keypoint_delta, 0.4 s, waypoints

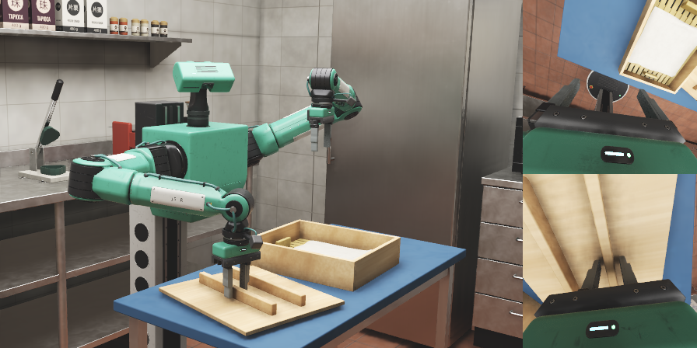R -48 541 1501, 0 100 0, -76 0 -65, 36. L 195 262 2081, 0 100 0, -41 0 -91, 110. Base. Camera 578, 0 17 99, 100 -2 0

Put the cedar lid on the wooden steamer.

R500504500473500477527500524 L500500500 B500500500
